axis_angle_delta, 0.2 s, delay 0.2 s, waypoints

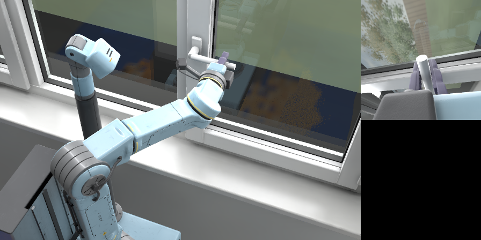R 213 438 1426, -1 100 1, 0 1 -100, 16. Camera 474 -536 2287, -25 62 -74, 93 37 0

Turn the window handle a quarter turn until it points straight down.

position: -0.2 0.5 -2.0; rotation: 0.00 1.00 0.00 11.7; gripper: 0.1
